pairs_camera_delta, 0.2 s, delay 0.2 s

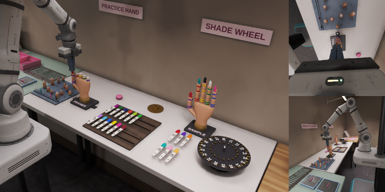R -371 -141 1403, -3 87 48, 58 -38 72, 1. Base. Camera 1558, 4 -87 -49

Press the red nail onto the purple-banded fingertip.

position x=+0 y=+1 z=+1 rotation rx=+0.5 ry=+0.0 rz=+0.1 grip=+13 | base forward=+0 left=+0 turn_left=+0.0
